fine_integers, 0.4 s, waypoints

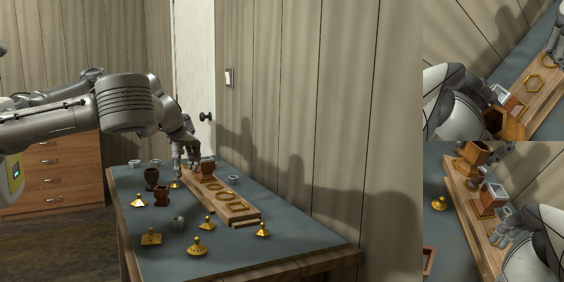R 622 -59 967, 1 0 -100, 76 65 0, 69, tips 12 8 134, 26 93 135, 7 93 136, -11 44 71. L 652 128 1026, -1 0 -100, -94 34 1, 40, tips 14 -20 134, 26 -76 135, 7 -76 135, -11 -47 60. Base. Camera 335 -1102 1295, 33 92 -21, 94 -34 -1
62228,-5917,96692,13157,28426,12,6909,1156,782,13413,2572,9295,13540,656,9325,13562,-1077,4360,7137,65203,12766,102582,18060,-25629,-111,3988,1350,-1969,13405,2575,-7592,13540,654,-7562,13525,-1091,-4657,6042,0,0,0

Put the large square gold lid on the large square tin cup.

56331,-13482,95015,7577,30502,-26,6963,1160,766,13411,2570,9314,13540,653,9343,13564,-1076,4351,7117,72646,3207,101950,20925,-23398,-37,2492,1348,-2964,13271,2559,-7171,13458,627,-6998,13354,-1086,-4575,6097,1,20,1
